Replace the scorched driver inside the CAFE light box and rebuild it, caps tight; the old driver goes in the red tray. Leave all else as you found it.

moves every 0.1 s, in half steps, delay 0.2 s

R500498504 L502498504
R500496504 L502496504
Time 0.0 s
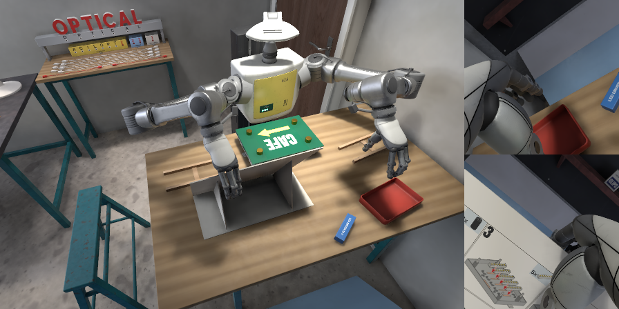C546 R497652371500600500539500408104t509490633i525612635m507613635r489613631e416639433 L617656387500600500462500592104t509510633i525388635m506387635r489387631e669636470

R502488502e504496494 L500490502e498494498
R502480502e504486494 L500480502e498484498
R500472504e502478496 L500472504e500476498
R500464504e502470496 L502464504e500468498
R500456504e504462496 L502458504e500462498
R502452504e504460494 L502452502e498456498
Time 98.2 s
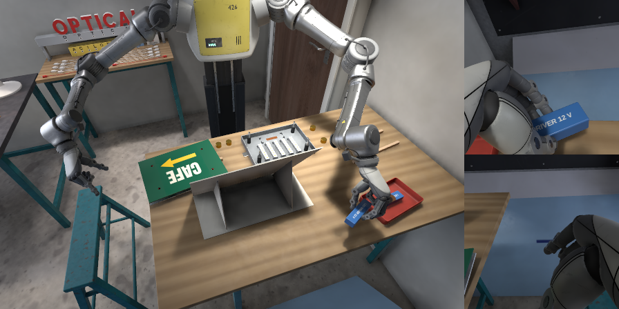C546 R376682397557582503501503400071t509491633i517609635m507547580r489543571e349626508 L600680356470592475435500576025t515471634i526430636m506430635r489454561e617608473

Lt505454478 B483488522
Lt505455478m499521490 B471480539
Lt505457480i494523490 B461473551
Lt504461483i494521492m501518492 B454468560
Lt503465487i494519493m499515494 B451464565
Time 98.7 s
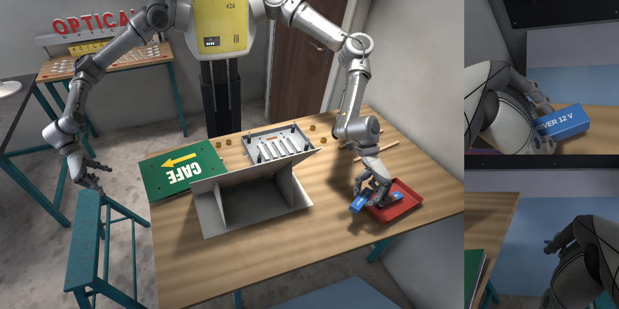C546 R383682395557582508510503400071t509491633i517609635m507547580r489543571e347626506 L609681373472592473429499570023t515471634i529432636m507431635r489454560e617608487

Lt503469489i495517494m498513495 B452465564
Lt502472491i495515495m498511496 B455468560
Lt502475492i496514495 B462473551
Lt502475492 B472480539
Lt502472491i497515495m500512495 B483488523
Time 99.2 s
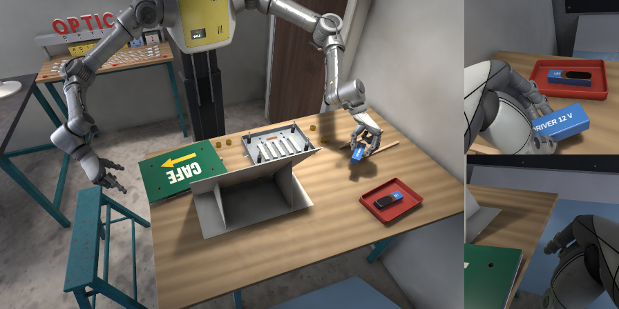C546 R398682397554582520532503405071t509491633i517609635m507547580r489543571e340626495 L624680427479592467415500553024t515471634i526431636m507431635r489454560e606608539

L503502500500500500500t504464486i497519493m500516493
Lt504459482i497522491m499518491
Lt505458481m499519491
Lt504458481
Lt505458481i496522491
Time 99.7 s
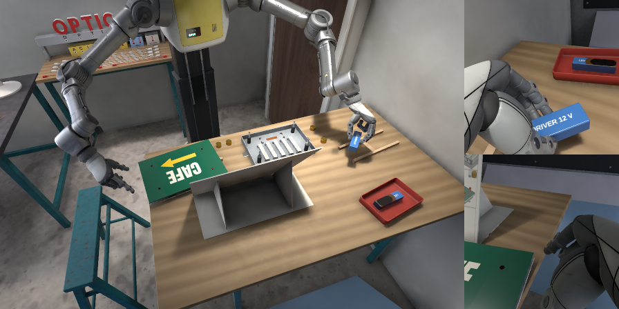C546 R403682397552582524537503407071t509491633i517609635m507547580r489543571e338626491 L626681440481592466412500548024t515471634i526431635m507431635r489454560e600609555

Lt504460483i495521492m498518492
Lt504463485i495520493m498516493
Lt503465486i496518493m498515493
Lt503467488i498518494m499514494
Lt503468488
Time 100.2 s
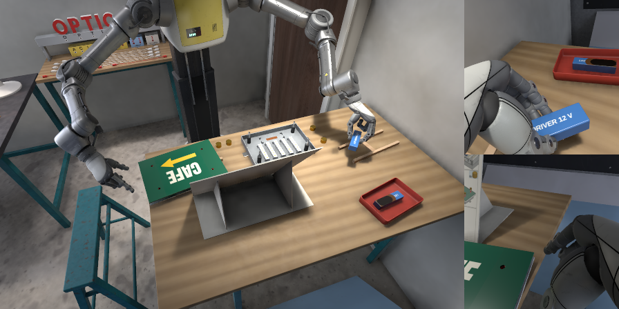C546 R402682398552582523537503407071t509491633i517609635m507547580r489543571e337626491 L626680440481592466412500548024t515471634i525431636m508431635r489454560e600608555

L493496507500502500500t503468488i497517494
L474496514500506500500t502469489i497517494m499514494
L452498522500512500500t502470489
L429500533500518500500t503469489
L413498537500522500500t503468489
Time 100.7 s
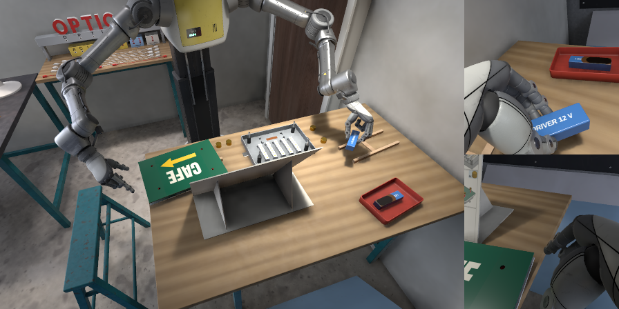C546 R402682397552582523537503407071t509491633i517609635m507547580r489543571e337626491 L622680441480592466414500550024t515471634i526431636m508430635r489454560e601608557

L405498540501524501500t503467488i497518494m498515494e512496536
L402498540501524501500t503467488e511492528
L400498541501526501500t503467488
L403498541500526503500t503467487i497518493
L400498541500526503500t503467487
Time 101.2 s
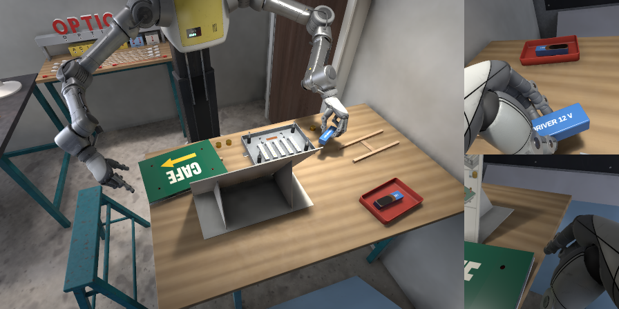C546 R402682398552582523537503407071t509491633i517609635m507547580r489543571e338626491 L598680451475593471425500566024t515471634i526431636m506430635r489454560e604608567

L403500541501526501500t503466487i497519493
L402500540501526501500t503463485i496520492m500517492e501500507
L400500541501526501500t503462484i496521492m500518492e500500503
L400498541501526501500t503462484e499504501
L402500540501526501500t503461483e497508497
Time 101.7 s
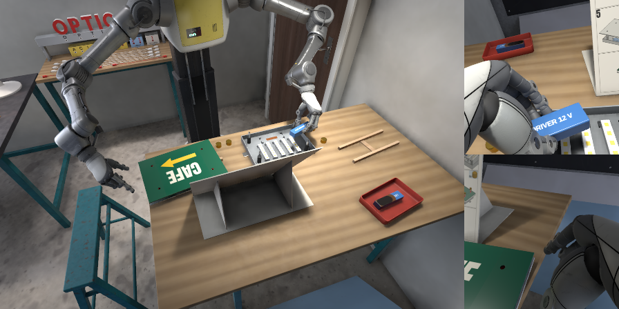C546 R402682398552582523537503407071t509491633i517609635m507547580r489543571e338626491 L572680461469593478443500582024t515471634i525431636m507431635r489454560e605609573

L402502540501526501500t503461484e496512496
L415518536501526501500t503462484m498517492e492518491
L447548523501524501500t503462484e487526490
L477566511501520501500t503463485i498520493m499516493e486532491
L493562504501514501500t502464486e486532494
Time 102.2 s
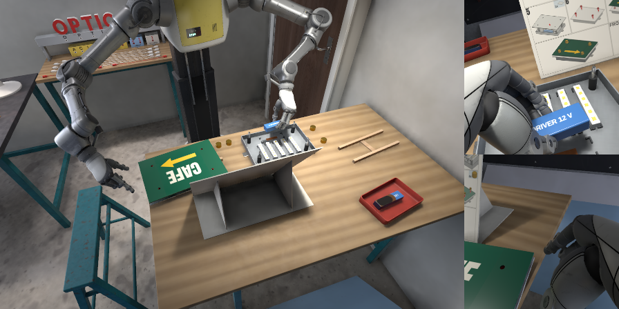C546 R402682398552582523537503407071t509491633i517609635m507547580r489543571e338626491 L547683471465593487463499593024t515471634i525431636m507431635r489454560e604612573

L500540503t502464486e490522496
L500518503t502465486i496519493e494510497
Lt502467488i496518494m498515494e499504499
Lt502468488m498514494
L503498503t502468488i497517494
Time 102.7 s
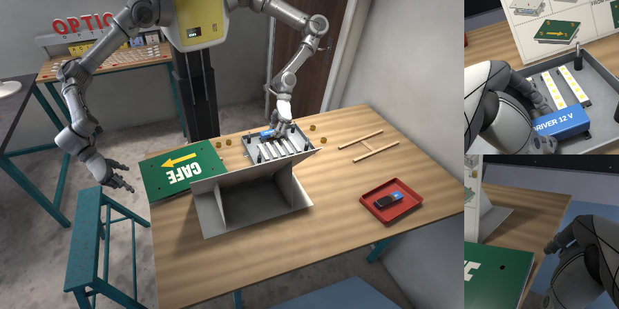C546 R402682397552582523537503407071t509491633i517609635m507547580r489543571e338626491 L545695472463593491471498596024t515471634i526431636m508431635r489454560e602619572

Lt501468489
Lt502468488i497518494m500515494
L503498503t502467487i498519493
Lt502467487
L501498501t502465486m499516493
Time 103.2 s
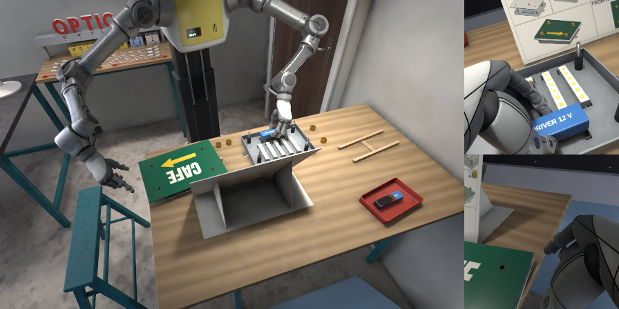C546 R402682397552582523537503407071t509491633i517609635m507547580r489543571e338626491 L545695472464593491471498596024t515471634i525431636m507431635r489454560e602619572

Lt502465486i497519493
Lt502465486
Lt502465487
L501506504t502466487
L501518504499498499500t502466487
L501524504t501467488i496518494m499515494
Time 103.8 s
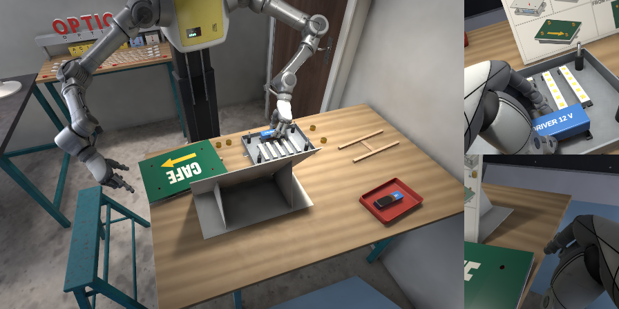C546 R402682397552582523537503407071t509491633i517609635m507547580r489543571e338626491 L546695472464593491471498596024t515471634i527431636m508430635r489454560e602619572

L500522503t501467488
L499518501t501468488
L497518503t501468488i497517494m499513495
L497526503t501468488
L499532501t504465487m498514494
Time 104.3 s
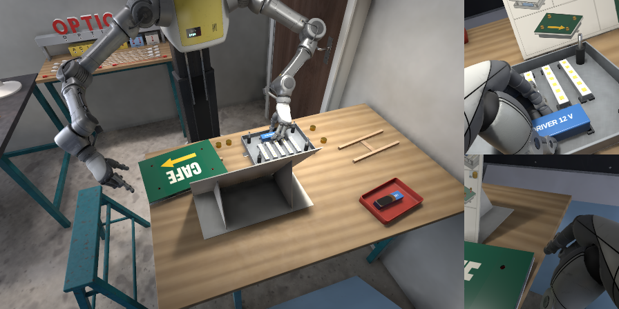C546 R402682398552582523537503407071t509491633i517609635m507547580r489543571e338626491 L546699472465593489470500595024t515472634i525432636m508432635r489454560e600623573

L497532503t505460484i498519493m498515493
Lt506455480i497521491m498517492
Lt506453479i497522491m498519492
Lt506453478
Lt506452478i496522491m498519492
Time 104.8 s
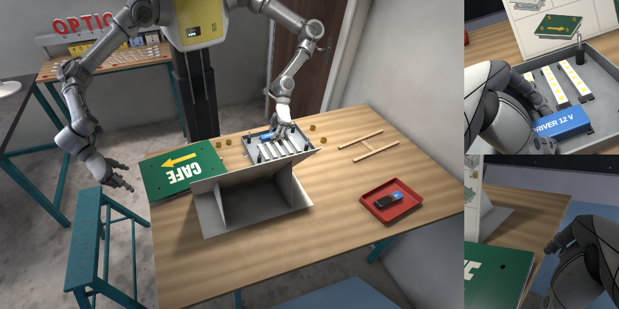C546 R402682398552582523537503407071t509491633i517609635m507547580r489543571e338626491 L546700472465593487470502595023t515473634i526433635m507433633r489454560e599625574

L499534504t506454479i495521491m498518492
L499536504t506456481i496520492m499517493
L500540506t505458482i498519492m499516493
L498542507t505458483m499515494
Lt505459483i497518493e492510491
Lt505459483
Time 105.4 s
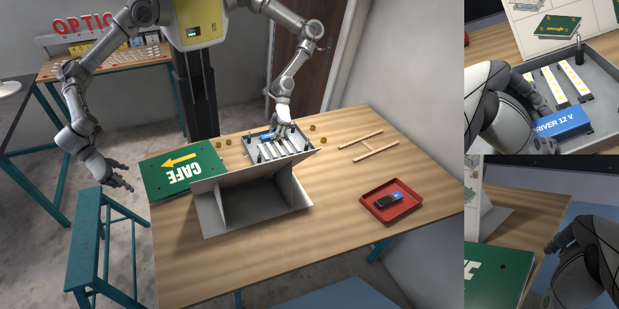C546 R402682398552582523537502407071t509491633i517609635m507547580r489543571e338626491 L546700472466593487470502595023t515473634i526433635m507433633r489454560e599625574

Lt505458483
Lt505457482i496519493m499516494
Lt506456481
Lt505456481
Lt505457482
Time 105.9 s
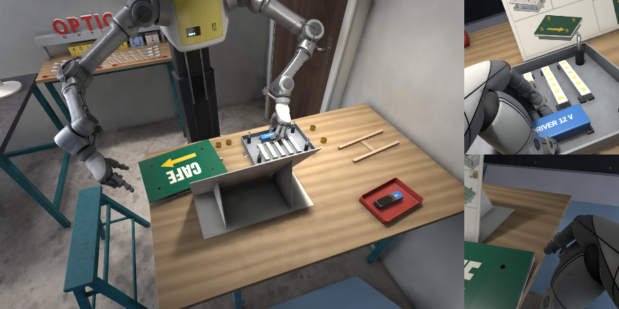C546 R402682398552582523537502407071t509491633i517609635m507547580r489543571e338626491 L546700472466593486470503595024t515473634i525433635m507433633r489454560e599625574

L497530506t505457482
L497520506t505458483m498516494
L499510504t505459483i498519492
L500500506t504465487i498516494m499513495
L500498506t501485497i499507498m500506498
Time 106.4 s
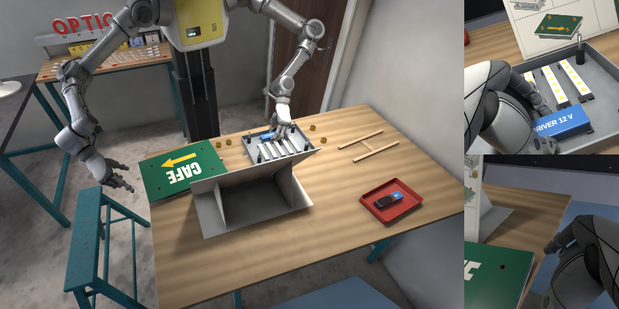C546 R402682398552582523537503407071t509491633i517609635m507547580r489543571e338626491 L546700472465593488470501595024t515472634i525433635m507433634r489454560e599625574

Lt500501500i499500500m500500499
Li499499500
Lm500499500
Lt500500499i500499500m500499500
Lt500502500i500499500m501498500
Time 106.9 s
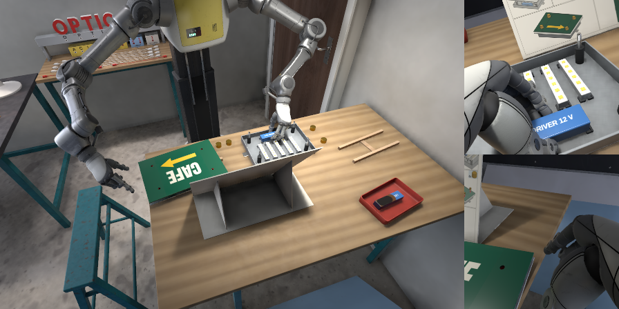C546 R402682397552582523537503407071t509491633i517609635m507547580r489543571e338626491 L545699472464593490470499595028t514474634i525430636m507431634r489454560e600623573

Lt499504500i500497500m501496500
Lm501496500
L500500503501500496500t499505500
L497498503503500489500t499506500
L496498501506502477500m500496501
L494498503508502470500t499507500i500501500e495486455
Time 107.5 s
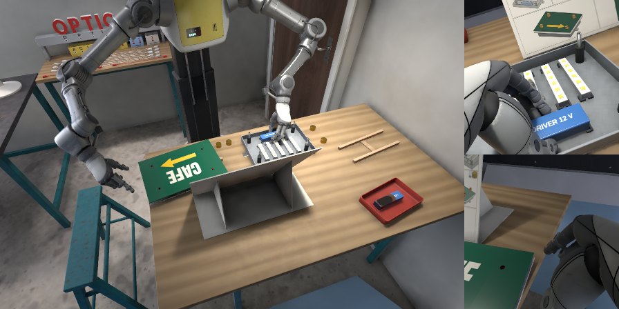C546 R402682397552582523537503407071t509491633i517609635m507547580r489543571e338626491 L546699472467594491470499595030t515474634i525427636m508428633r489454560e600623573

L493498504508502468500t499507500
L493498504508502468500t499508500
L496498504507500473500m499500500
L496498504506500480500m500502500
L497500506504500487500m500503500
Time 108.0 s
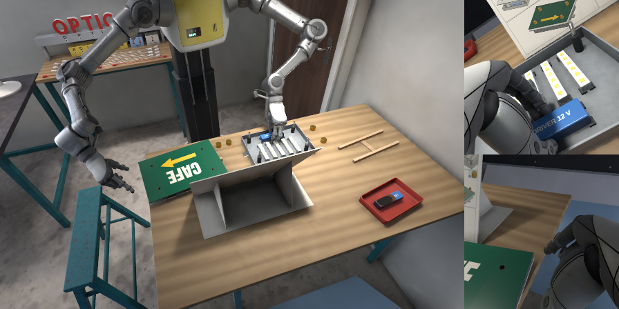C546 R402682397552582523537503407071t509491633i517609635m507547580r489543571e338626491 L545699472492600497471501596033t514475633i525428636m508425634r489454560e598620563

Lm500503500
L500500506t499507501
hold
Lt499505501i501502499m499499501r500502508
Lt500500501i501505499m499502501r500503511
Lt501496502m499503501r500502510
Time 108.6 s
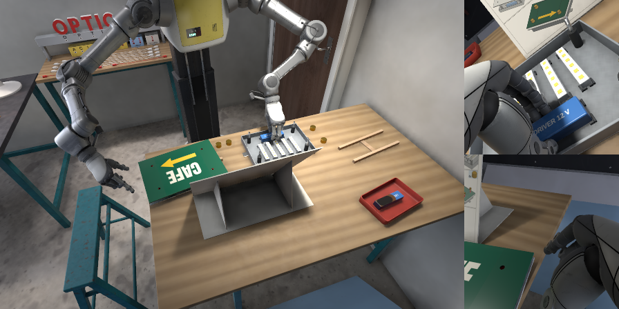C546 R402682397552582523537503407071t509491633i517609635m507547580r489543571e338626491 L545699472500600500471500596031t514475633i525428636m508428634r489454560e597620559

Lt501492501i499500500m500504500
Lt500498500i499502499m500502499
Lt501482495i498511497m500510496r500500498
Lt504462483i497523492m499520490r500500497
Lt507449471i496531487m498528485r500500497
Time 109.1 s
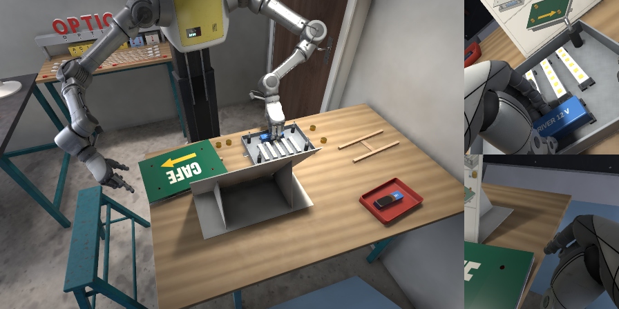C546 R402682397552582523537503407071t509491633i517609635m507547580r489543571e338626491 L545699473500600500471500596027t515472634i525428635m507428635r489457571e597620559

Lt507450471r500500497
L500506503t507449470i496532486m497530485r500500497
L500514503t507449470r500500497
L500520503t507450471m496529485r500500497
L501528504t506452474i496529488m497527487r500499497
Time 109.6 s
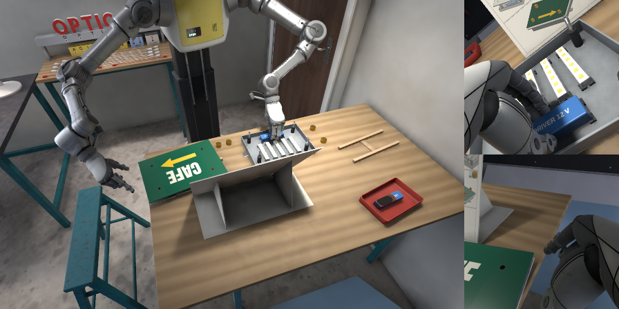C546 R402682398552582523537503407071t509491633i517609635m507547580r489543571e338626491 L545699472500600499471501596023t515469633i525430635m509430635r489456566e596621559

L501530504t506453476i496527489m497525488r500499497
Lt506454477r500499497
Lt506454477m498524489r500499498
Lt506455478i499526490m495523490
L500526506t506455478r500498499
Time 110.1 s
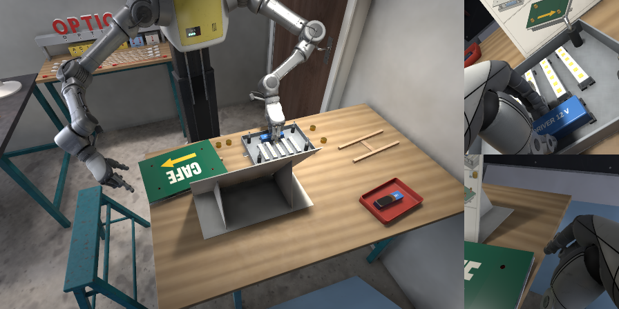C546 R402682398552582523537503407071t509491633i517609635m507547580r489543571e338626491 L545700472500600499471501596023t515470633i523431635m511431634r489455562e596621559

L500520506t506455478m496523489
L497512506t506456479i494524491m496522490e497504497
L497506506t505458480i493523491e500496494
L500498506t504463485i495520493m500519492
L500498506t501484496i500509498m499508497
